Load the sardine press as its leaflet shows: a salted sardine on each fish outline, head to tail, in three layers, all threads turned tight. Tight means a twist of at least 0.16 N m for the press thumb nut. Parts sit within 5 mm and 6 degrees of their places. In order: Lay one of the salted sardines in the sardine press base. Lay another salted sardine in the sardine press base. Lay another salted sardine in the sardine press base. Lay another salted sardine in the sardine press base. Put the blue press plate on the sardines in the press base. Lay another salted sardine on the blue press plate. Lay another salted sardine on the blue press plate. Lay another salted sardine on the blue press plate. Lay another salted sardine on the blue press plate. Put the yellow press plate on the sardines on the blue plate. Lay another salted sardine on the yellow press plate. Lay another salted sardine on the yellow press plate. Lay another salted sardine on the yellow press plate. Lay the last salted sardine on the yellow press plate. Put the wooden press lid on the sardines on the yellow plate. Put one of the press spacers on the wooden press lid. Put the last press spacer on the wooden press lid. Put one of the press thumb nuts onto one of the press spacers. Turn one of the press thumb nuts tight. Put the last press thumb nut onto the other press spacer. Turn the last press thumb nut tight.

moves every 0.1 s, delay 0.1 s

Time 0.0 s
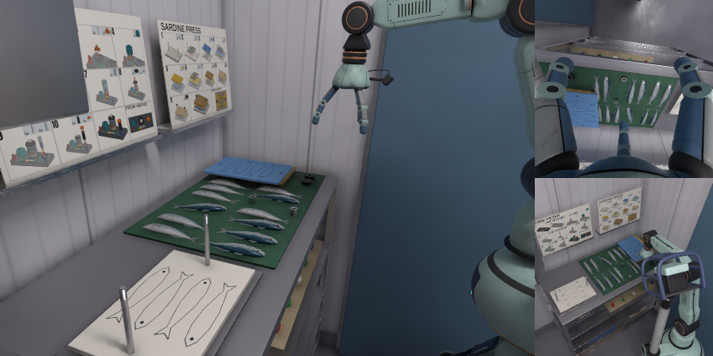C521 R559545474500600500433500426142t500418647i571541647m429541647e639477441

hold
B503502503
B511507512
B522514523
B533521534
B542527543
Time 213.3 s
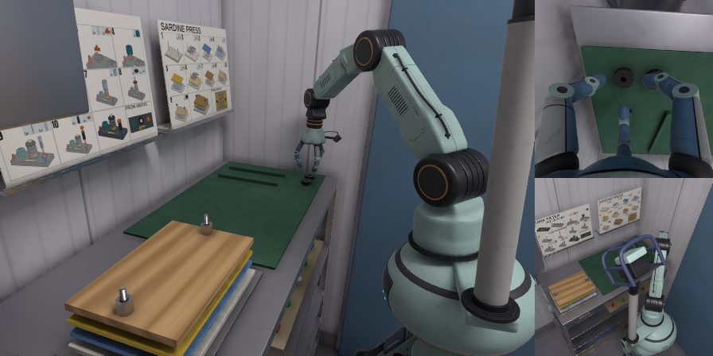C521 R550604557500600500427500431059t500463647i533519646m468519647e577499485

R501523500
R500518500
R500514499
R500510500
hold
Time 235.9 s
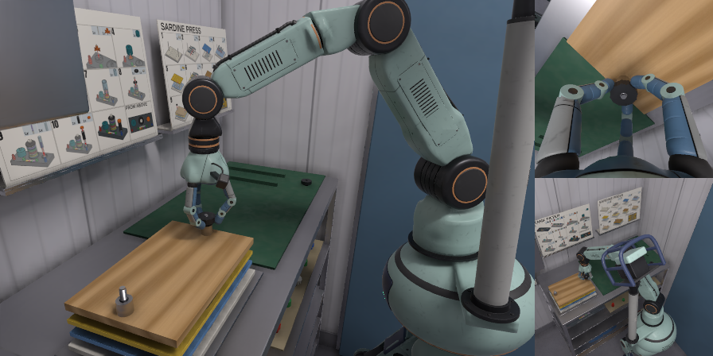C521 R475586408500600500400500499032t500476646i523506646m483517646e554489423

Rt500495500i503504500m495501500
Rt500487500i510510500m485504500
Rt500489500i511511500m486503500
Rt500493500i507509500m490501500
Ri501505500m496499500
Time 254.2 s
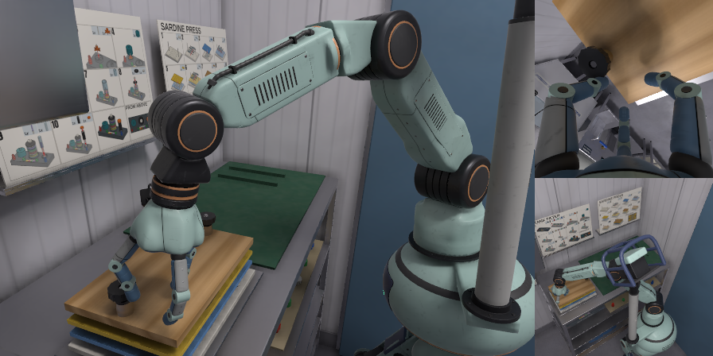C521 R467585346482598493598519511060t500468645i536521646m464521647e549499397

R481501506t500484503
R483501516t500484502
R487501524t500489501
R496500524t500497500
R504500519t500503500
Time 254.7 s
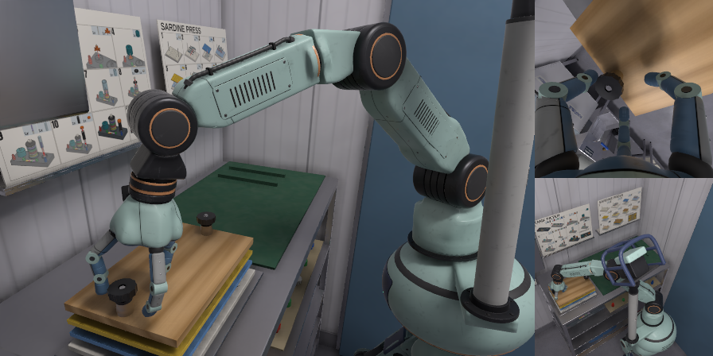C521 R460586352482598492598519512072t500450647i536521646m464521647e545503397

R509500514t500507499
R513501509t500508499
R515500502
R516500495
R513500488
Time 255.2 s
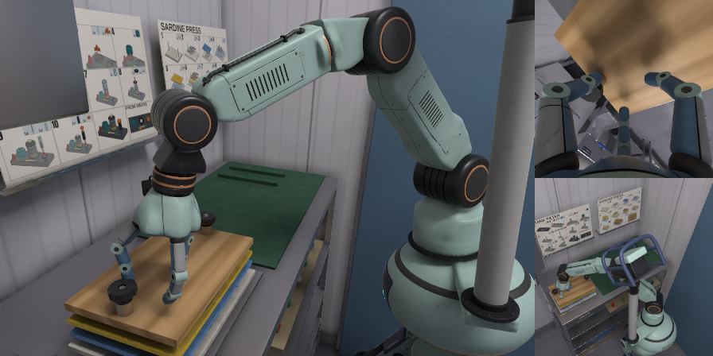C521 R466586357482598492597519511068t500457647i536521646m464521647e549497402

R509500481t500502500
R502500475
R495501476t500495501
R488501483t500492502
R484501490t500489502
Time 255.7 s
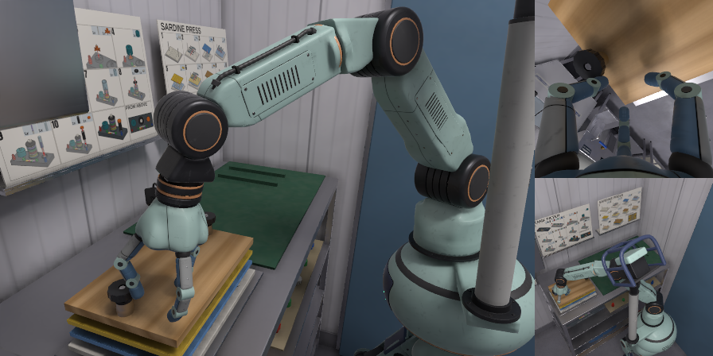C521 R469586347482598493598519511061t500467645i536521646m464521647e550497398

R481501498t500487502
R480501507t500484502
R483501516t500485502
R488501522t500490501
R495500514
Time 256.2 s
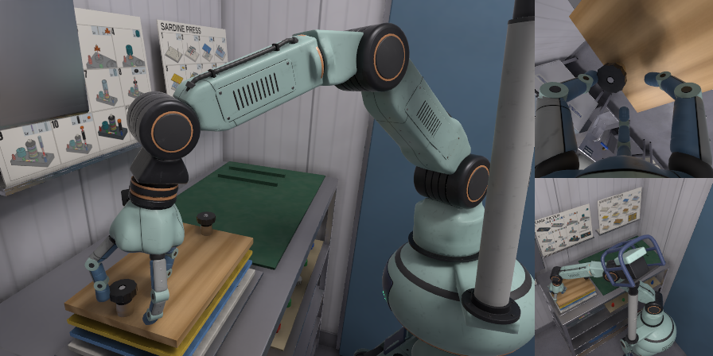C521 R460586349482598493597519512072t500451647i536521646m464521647e545503396

R499500503t500503500
Rt500507499
Rt500508499
Rt500507499
Rt500507499
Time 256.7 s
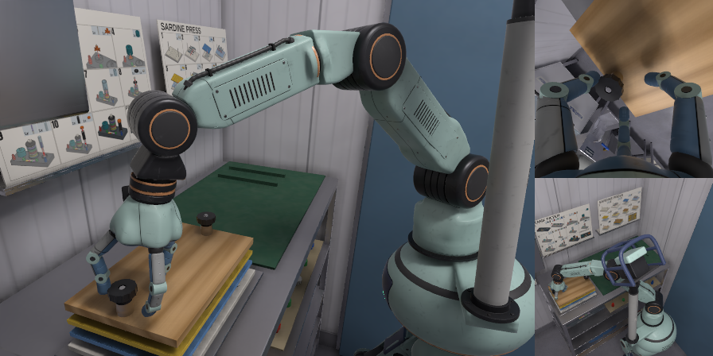C521 R460586351482598493598519511070t500454647i536521646m464521647e545503398

R502500503
R504502510t500507499
R507503515t500508499
R512501514t500509499
R516501507t500509499
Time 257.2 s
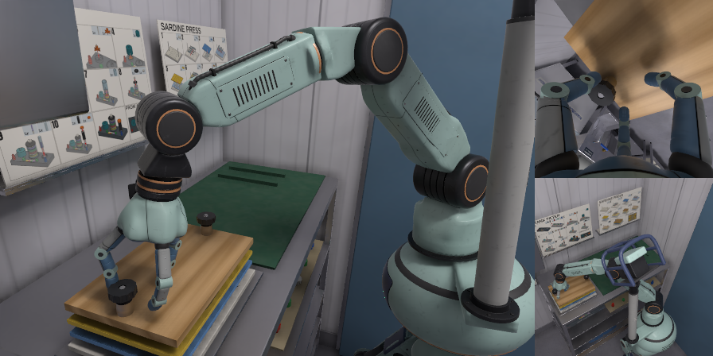C521 R461587354482598493597519511069t500456647i536521646m464521647e546501400

R517500499
R516500492
R513500484
R508500478
R501501477t500496501
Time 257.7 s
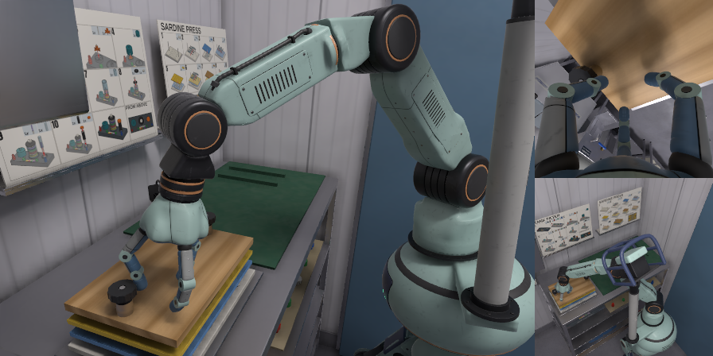C521 R469587353482598493598519511061t500467645i536521646m464521647e550496401

R494501480t500493502
R488501486t500491502
R484501492t500489502
R482501500t500487502
R482501509t500487502
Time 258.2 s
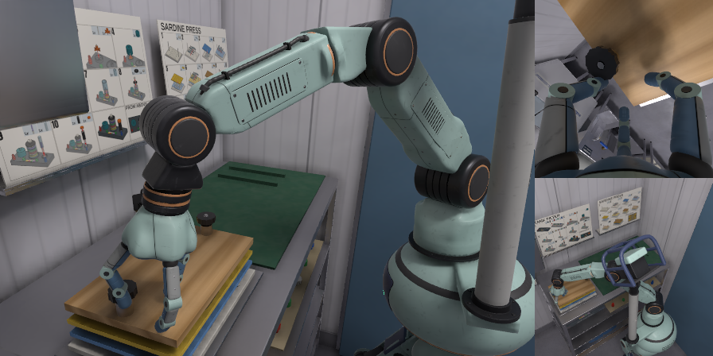C521 R465587344482598493597519512063t500465646i536521646m464521647e547501395

R486500517t500489501
R492500522
R499500522
R506500518t500503500
R511500513t500505500
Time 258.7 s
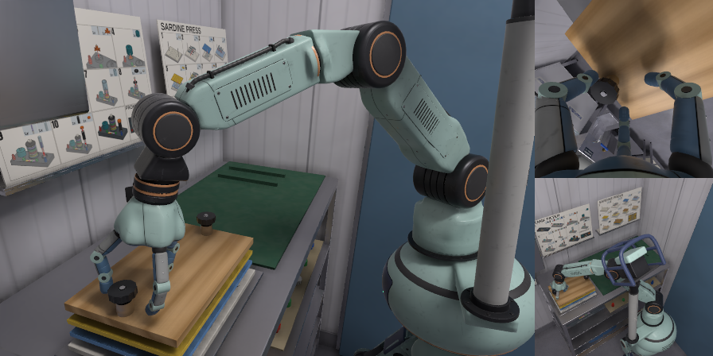C521 R460587353482598492598519512071t500451647i536521646m464521647e545502399

R514500507t500506500
R516500500t500507499
R515500492t500507499
R513500484t500508499
R508500477
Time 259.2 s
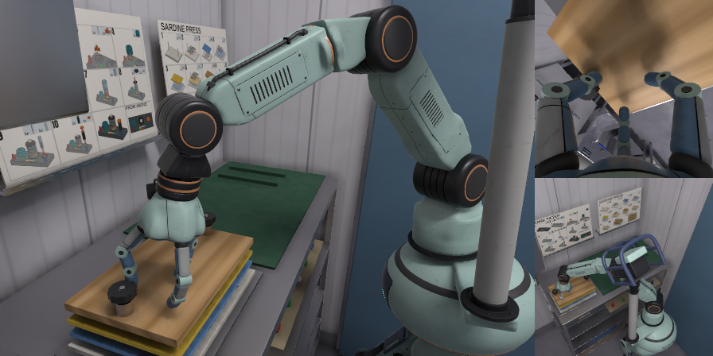C521 R467587356482598493598519510067t500459646i536521646m464521647e550496402

R501501473
R493501478t500495501
R487501485t500493501
R484501492t500491502
R482501500t500489502
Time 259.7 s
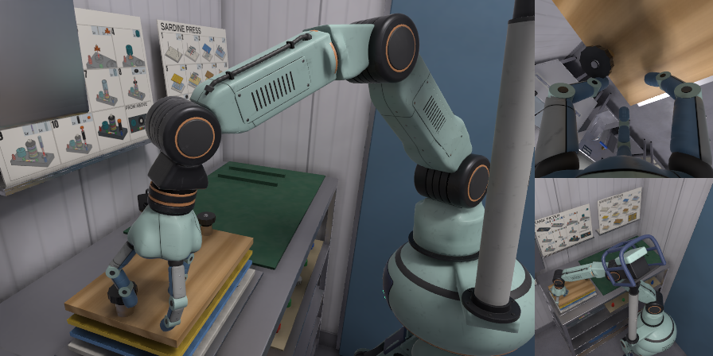C521 R467587345482598493598519511061t500468645i536521646m464521647e548500396

R481501509t500486502
R482501517t500483503
R485501521t500479503
R488501521t500476503
Rt500474503
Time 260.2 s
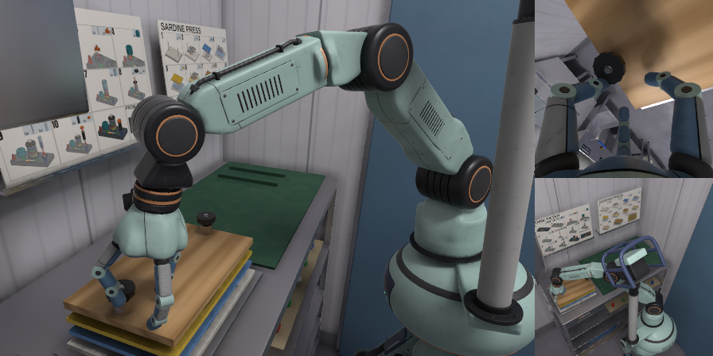C521 R462587346482598492597519515060t500469645i536520646m464521647e545503396

R491502514t500475503
Rt500477502
Rt500476502
R495502506t500498502i496498500m504497500
R502502495t500502501
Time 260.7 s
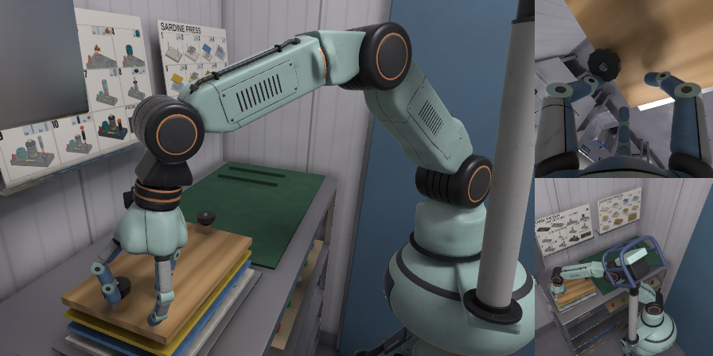C521 R462587347482598492597519515064t500462646i536520646m464521647e545503397

R506502489t500504500i496498500m504497500
R506502491t500506499i496498500m504497500
R497500497i496498500m504497500
R481499502t500501500i499500500m501500500
R471500510t500505499i494497498m506497498
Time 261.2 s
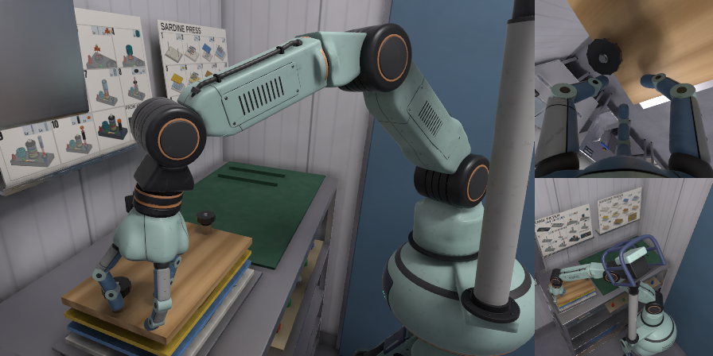C521 R462587345482598493597519512051t500467646i530517647m471517647e545503395

R474501520t500501500i498499500m502499500
R482498522t500503499i495497499m505497499
R490494514t500499500i500500501m499501501
R495493504i501500501
Rm498501501
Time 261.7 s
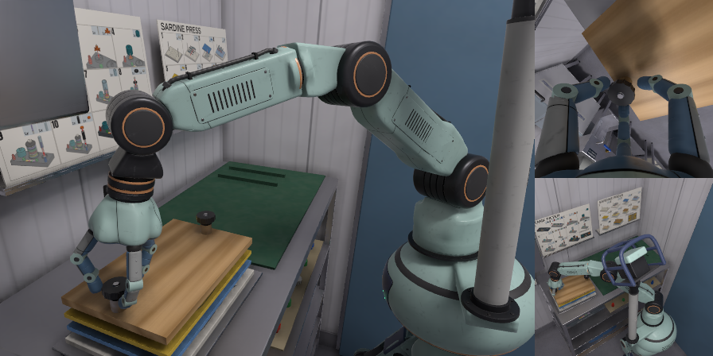C521 R452586352482598492598519511045t500469646i526516646m474515646e539510396

hold
hold
hold
Rt500504501i495497500m505497500
hold
Rt500504500m505497500
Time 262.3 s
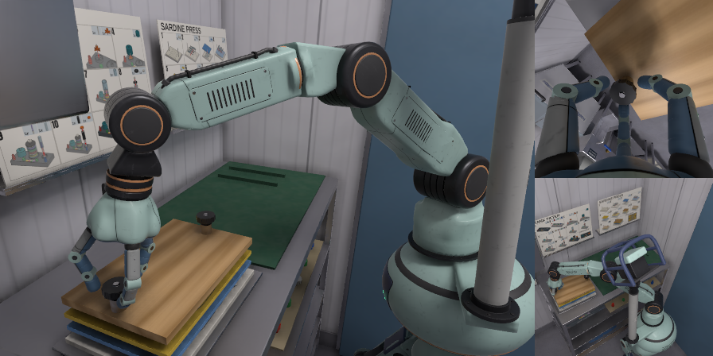C521 R452585352482598493598519511044t500470647i526515647m474515647e539510396

Rt500506500i495497500m505497500
Rt500506500i495497500m505497500
Rt500505500i495497500m501500500
Rt500503498i496498498m505497498
Rt500510496i488493494m513492494
Rt500513494i484491491m518489491
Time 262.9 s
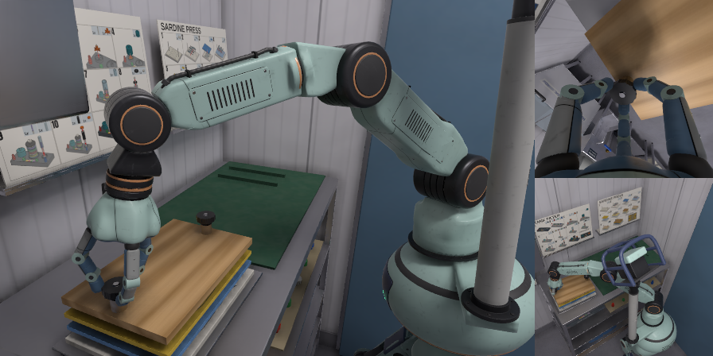C521 R452585352482598493598519511034t500475647i521512647m478513647e539510396

Rm517490492
hold
Ri485492493
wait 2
R500499500496523499500
R500499500492542497500
R500499501494531498500t500514494i481493491m516486491
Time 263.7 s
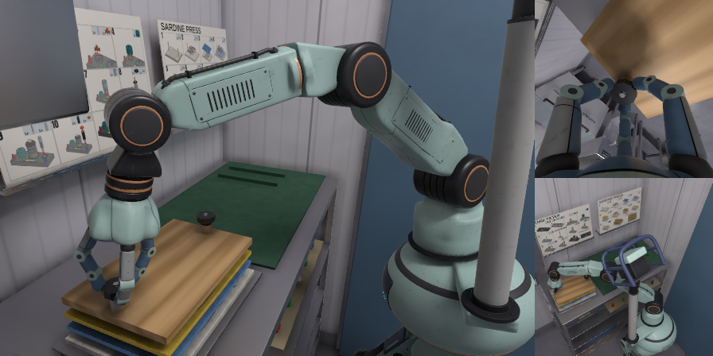C521 R452586351482598493598518489032t500475647i523508646m482515646e539510396

R500499501497512499500t500516493i476496490m515481490
R500499500t500517493i474498489m515477488
Ri473499489m515476488
Ri473500489m514475488
Ri473501489m514474488
hold
R500498500i472503488m513473487
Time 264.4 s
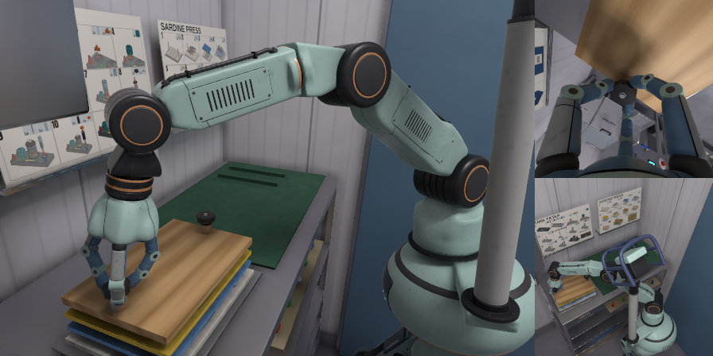C521 R452586352482598492595515471031t500476646i522506646m483517646e539510396

hold
Ri472504489m513471487
hold
Ri472505489m513471487
Rt500509497i485502496m507485495
Rt500501500i500499500m501500500
Rt500498500i502501500m498501500
Rt500496500i503502500m496501500
Rt500489499i508508499m489502499
Rt500484499i515513499m482506499
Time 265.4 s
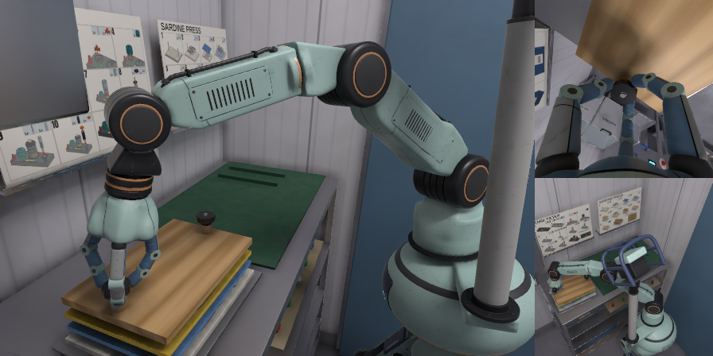C521 R451585352482598492594515471037t500474647i525507647m481519647e539510396

Rt500487500i511512500m485503500
Rt500493500i506508500m491501500
Rm497498500
hold
hold
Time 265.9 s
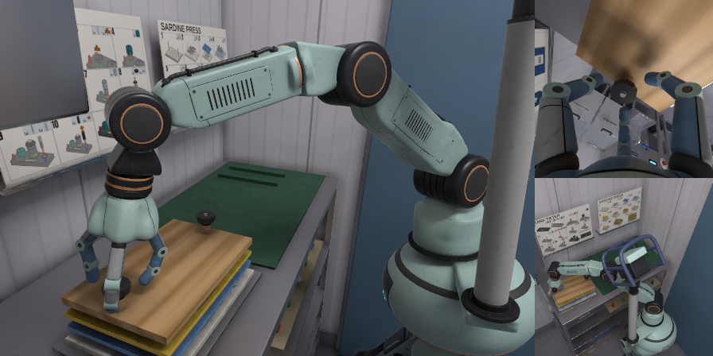C521 R452585352482598492594515470067t500459646i536520646m464522646e539510396

hold
R500499500
hold
R502493500
R505482501501500500500
R511473505500500500500
R520472511499501500500
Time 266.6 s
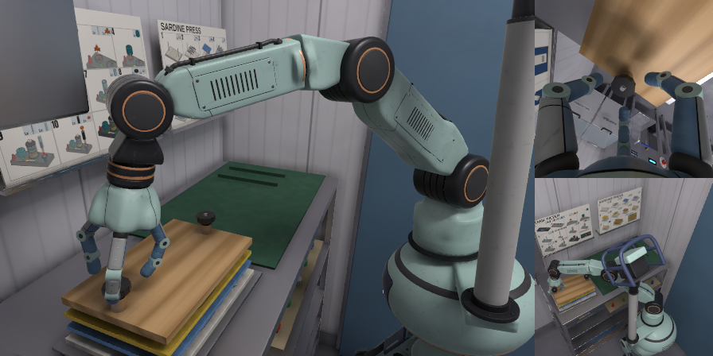C521 R453580352482598493594515470067t500459646i536520646m464521646e540508397

R531473517
R543473521
R547475521
R544478519501499499500
R536482515
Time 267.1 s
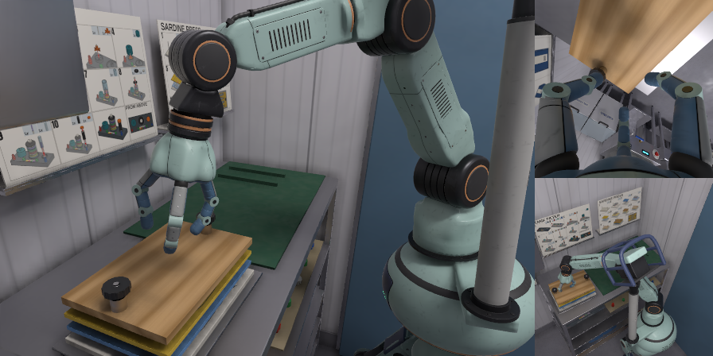C521 R470567361481598492594516469067t500459646i536520646m464521646e558489407

R527487511
R517491507
R507496503
hold
hold
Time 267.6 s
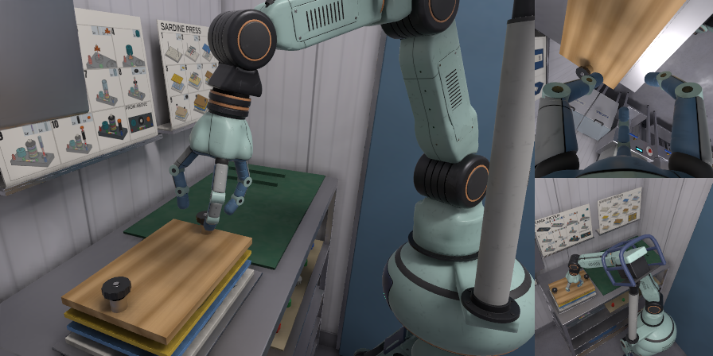C521 R483560366481598492594515470067t500459646i536520646m464521646e569480414

R500500500
hold
hold
hold
hold
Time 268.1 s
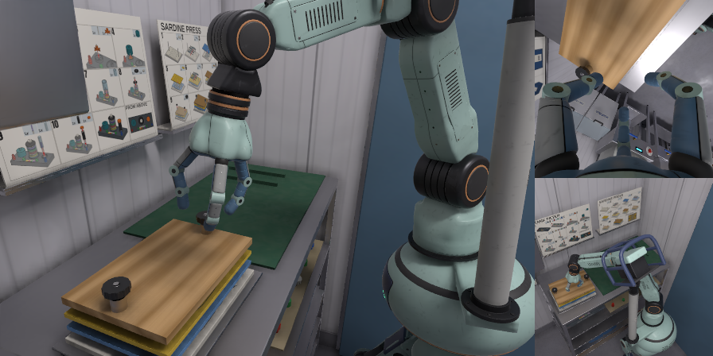C521 R483560366482598492594515470067t500459646i536520646m464521646e569481414

hold
hold
hold
hold
hold
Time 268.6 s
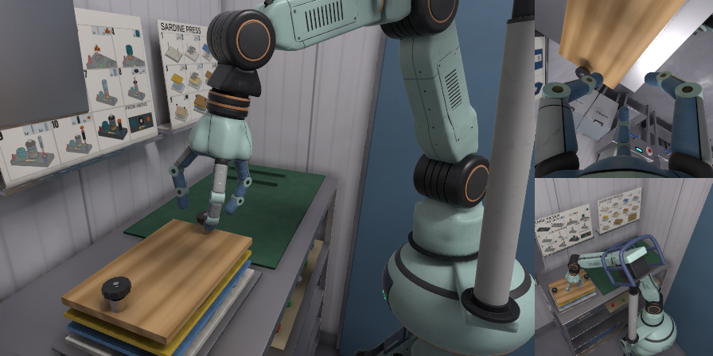C521 R483560366482598492594515470067t500459646i536520646m464521646e569481414

done
